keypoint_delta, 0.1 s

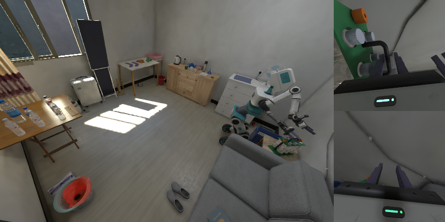R 1702 830 813, 81 38 -46, -49 0 -87, 50. L 1735 1026 844, 9 4 -99, 1 -100 -4, 36. Base. Camera 1783, 5 63 77, 100 -8 0

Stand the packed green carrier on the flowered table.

R500500500 L499501514500500499500500499 B500500500
